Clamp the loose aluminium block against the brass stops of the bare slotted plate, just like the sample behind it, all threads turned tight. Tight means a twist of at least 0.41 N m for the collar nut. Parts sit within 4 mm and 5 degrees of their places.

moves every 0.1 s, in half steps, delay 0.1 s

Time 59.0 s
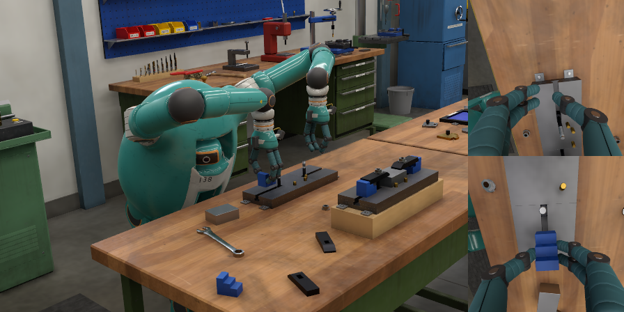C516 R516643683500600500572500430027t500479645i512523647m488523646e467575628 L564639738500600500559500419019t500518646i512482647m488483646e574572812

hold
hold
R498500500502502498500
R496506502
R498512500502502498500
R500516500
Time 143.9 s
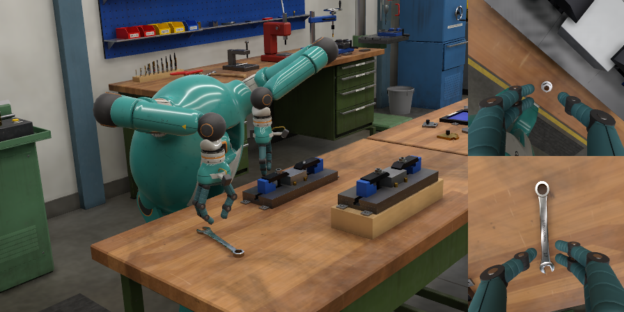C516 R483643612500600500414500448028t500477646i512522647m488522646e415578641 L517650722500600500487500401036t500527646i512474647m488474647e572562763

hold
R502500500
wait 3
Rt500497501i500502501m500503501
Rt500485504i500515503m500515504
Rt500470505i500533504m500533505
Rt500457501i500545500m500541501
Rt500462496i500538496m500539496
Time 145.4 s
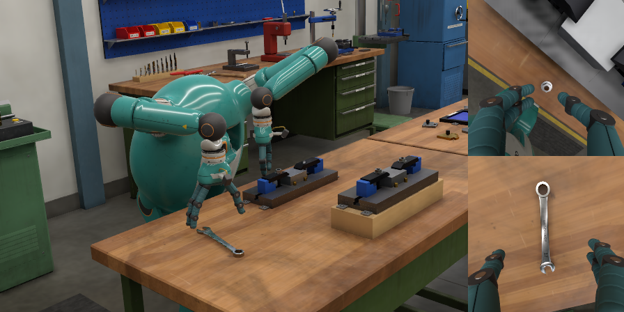C516 R483643612500600500414500448126t500425646i512574647m488574647e415578641 L517650722500600500487500401036t500527646i512474647m488474647e572562763

L498518498
L498532498500502500500
L498540500e497516482
L500536500e497510486
L500524500e499510490
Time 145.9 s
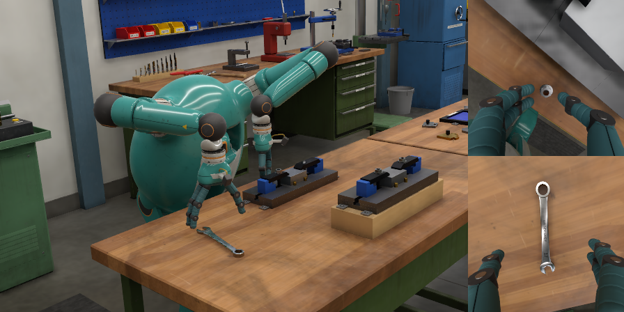C516 R483643612500600500414500448126t500425645i512574647m488574647e415578641 L517657722500600500486500401036t500527646i512474647m488474647e572565759

L500512500
hold
hold
hold
Lt500495500i500506500m500506500
hold
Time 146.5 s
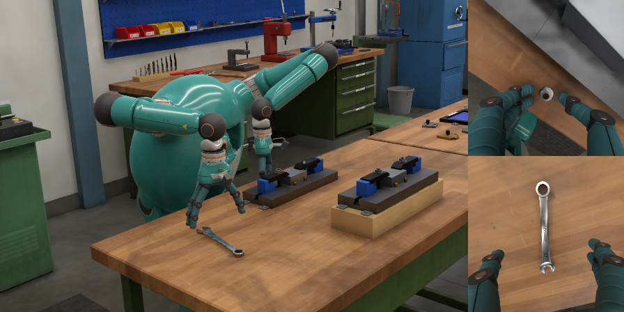C516 R483643612500600500414500448126t500425645i512574647m488574647e415578641 L517659722500600500486500401032t500525646i512476647m488475647e572566758

Lt500495500i500506500
Lt500495500i500506500m500506500
Lt500495500i500506500m500506500
Lt500495500i500506500m500506500
Lt500495500i500506500m500506500
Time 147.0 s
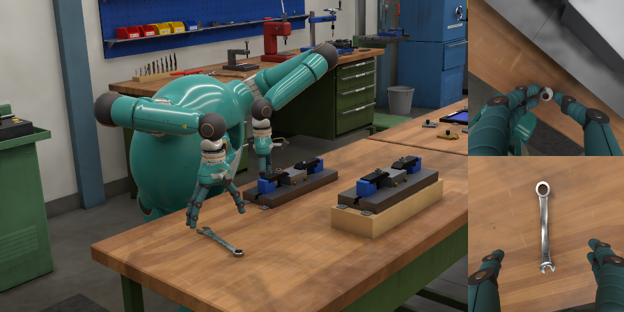C516 R483643612500600500414500448126t500425645i512574647m488574647e415578641 L517659721500600500486500401019t500519646i512484647m488482647e572566758

Lt500495500i500506500m500506500
Lt500495500i500506500m500506500
Lt500494500i500506500m500506500
Lt500498499i500502499m500502499
Lt500495498i500503498m500503498
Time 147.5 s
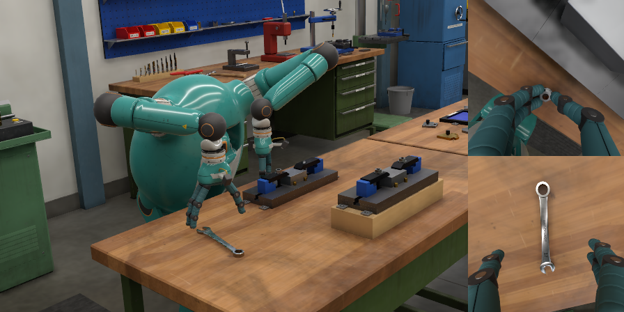C516 R483643612500600500414500448126t500425645i512574647m488574647e415578641 L517659721500600500486500401009t500515646i512489648m488488648e572566758

Lt500494497i500505497m500504498
hold
L500500502t500494498
L500496500
L500490500
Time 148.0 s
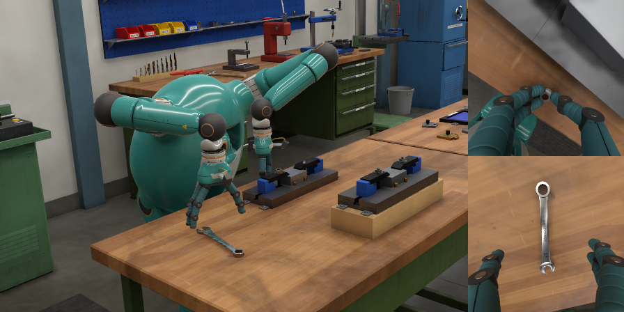C516 R483643612500600500414500448126t500425645i512574647m488574647e415578641 L517659722500600500486500401008t500514645i512489647m488488647e572566759

L500484500
L502470500500498500500
L504452500500494500500
L510438497500478500500
L522432494500452500500
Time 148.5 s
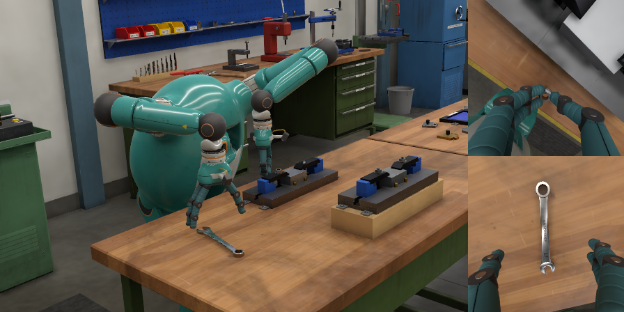C516 R483643612500600500414500448126t500425645i512574647m488574647e415578641 L518647721500600500498500400008t500514645i512489647m488488647e572561764

L535430492500430500500e499456550
L545430491500412500500
L547436489500402498500
L549448489500400498500
L547466491500402500500
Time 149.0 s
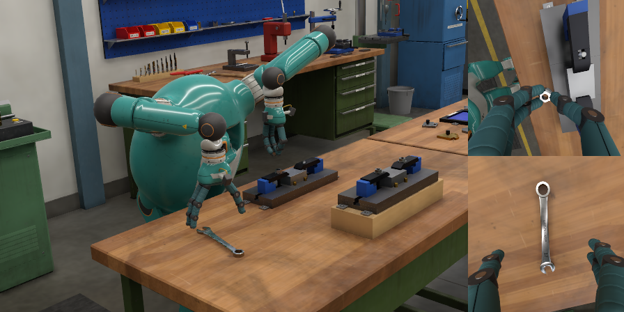C516 R483643612500600500414500448126t500425645i512574647m488574647e415578641 L531630719500600500573500432008t500514645i512489647m488488647e572551776

L549484491500400500500e510502523
L549496489500400498500e509504517
L549500489500402498500e501496514
L547498491500402498500e505500514
L545500491500406500500e511508511
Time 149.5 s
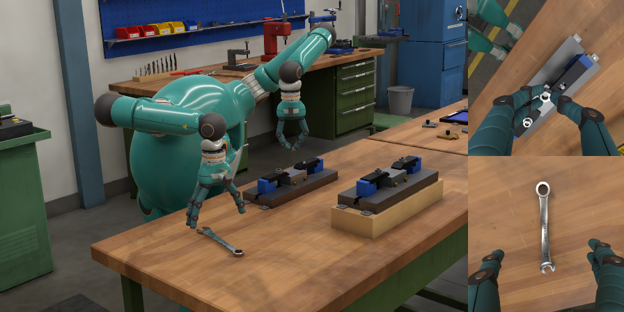C516 R483643612500600500414500448126t500425645i512574647m488574647e415578641 L543629717500600500600500509008t500514645i512489647m488488647e574551782

L540502493500422500500
L528500494500446500500
L514500495500470498500
L506500500500488498500
hold
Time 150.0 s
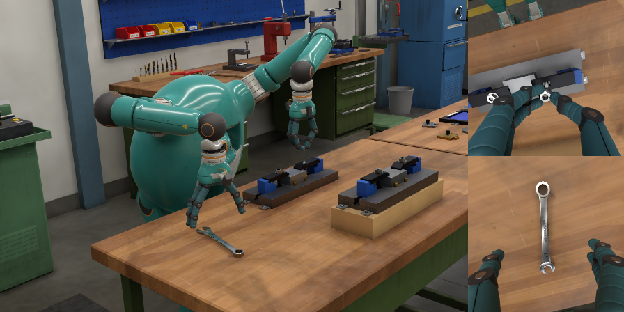C516 R483643612500600500414500448126t500425645i512574647m488574647e415578641 L549629715500600500586500550008t500514645i512489647m488488647e575551783

R500500500 L500500500
hold
hold
L500504500498500506500
L502508502497500510500
L504514502497500508500
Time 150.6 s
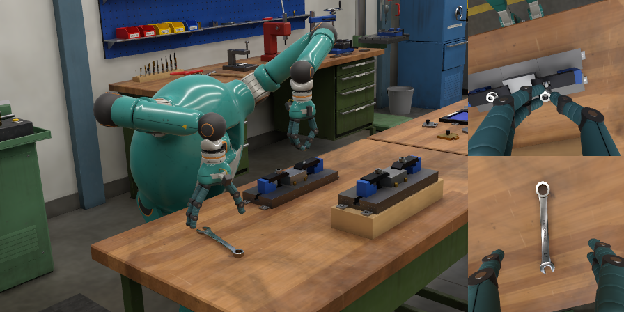C516 R483643612500600500414500448126t500425645i512574647m488574647e415578641 L549630715498600499586502550008t500514645i512489647m488488647e576552784

L502522502498500504500
L500528500
L500528500
L500526500
L500524500
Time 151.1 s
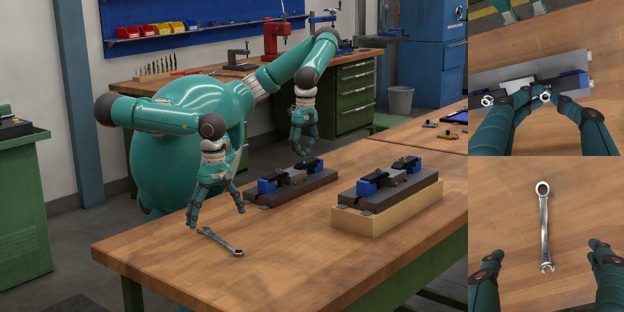C516 R483643612500600500414500448126t500425645i512574647m488574647e415578641 L550636716495600498586505550008t500514645i512489647m488488647e578555783

L500518500
L500512500
L500506500500506500500
L500504500500514500500
L500502500500530500500
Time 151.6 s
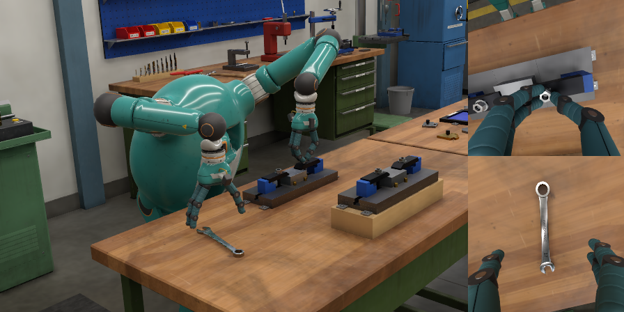C516 R483643612500600500414500448126t500425645i512574647m488574647e415578641 L550639715495600498588505546008t500514645i512489647m488488647e578557783

L500502502500550498500
L500502500500578498500
L500502500502600498500e505514490
L500502500500612496500
L500502500498616496500
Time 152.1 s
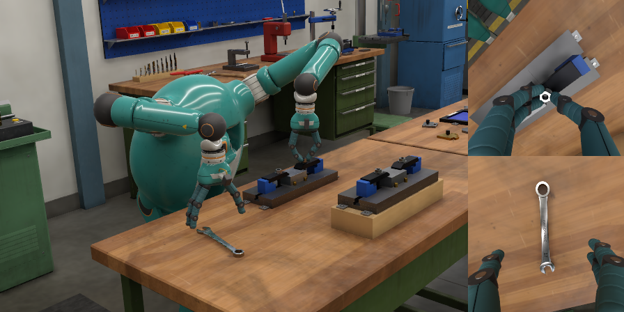C516 R483643612500600500414500448126t500425645i512574647m488574647e415578641 L550639715497600501597503475008t500514645i512489647m488488647e580560781

L500502500498616496500
L500502498498614498500e508516497
L500502498498616498500
L500502498498614500500
L502502498500616500500e510520499
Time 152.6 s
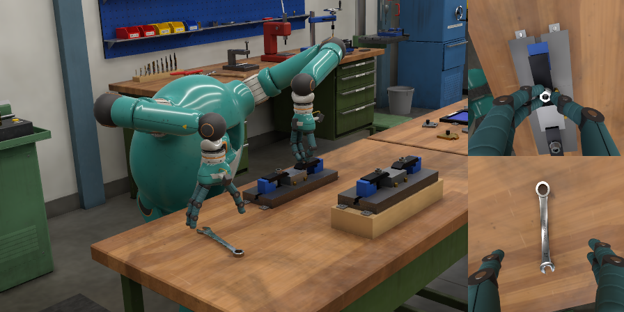C516 R483643612500600500414500448126t500425645i512574647m488574647e415578641 L549639715500600500526500404009t500514646i512489647m488488647e583566781

L500502498500614500500
L500502498500616500500e506516496
L500502498500614502500
L500502500500614502500
L500502500498614502500e506514502
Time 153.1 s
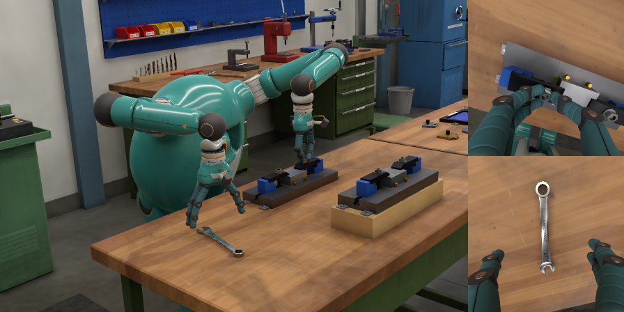C516 R483643612500600500414500448126t500425645i512574647m488574647e415578641 L549639715500600500430500429008t500514645i512489647m488488647e585571780

L500502500498616500500
L500502500500614500500
L500500500500614500500
L500500500500614502500e504512500
L500500500500614502500
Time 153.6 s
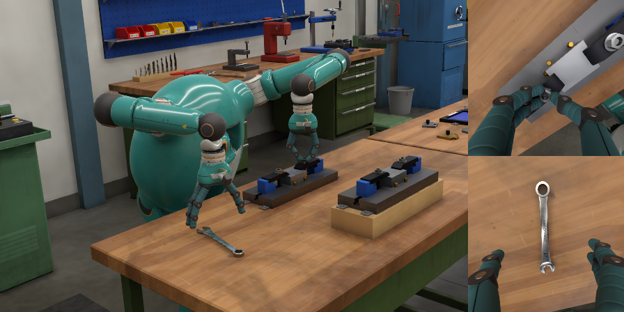C516 R483643612500600500414500448126t500425645i512574647m488574647e415578641 L549639715500600500401500516008t500514646i512489647m488488647e586575780

L500500500500614500500
L500500500500614500500e504514498
L500500500500614500500
L500500500500614502500
L500500500500606502500e504514500
